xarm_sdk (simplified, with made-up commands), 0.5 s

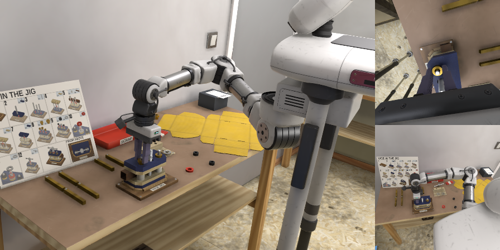R 616 170 937, 1 1 -100, 98 -18 1, 22. Base. Camera -76 1175 1547, 44 -82 -37, -86 -50 9
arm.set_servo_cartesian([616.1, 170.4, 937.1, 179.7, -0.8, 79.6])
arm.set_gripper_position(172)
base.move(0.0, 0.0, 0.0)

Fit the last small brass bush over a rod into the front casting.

arm.set_servo_cartesian([616.2, 169.8, 917.0, 179.9, -0.6, 79.6])
arm.set_gripper_position(2)
